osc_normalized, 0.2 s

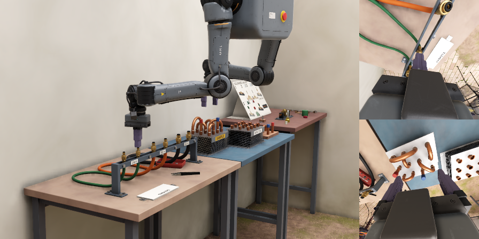R 476 -327 254, 0 0 -100, 0 -100 0, 94. L 289 429 175, 0 -1 -100, -92 -40 0, 0. Base. Camera -1073 1828 592, 62 -76 -16, -77 -63 1

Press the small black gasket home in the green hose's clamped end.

[0.000, 0.000, 0.000, 0.000, 0.000, 0.000, -1.00, -0.013, -0.006, -0.077, 0.000, 0.000, 0.000, 1.00, 0.000, 0.000, 0.000]
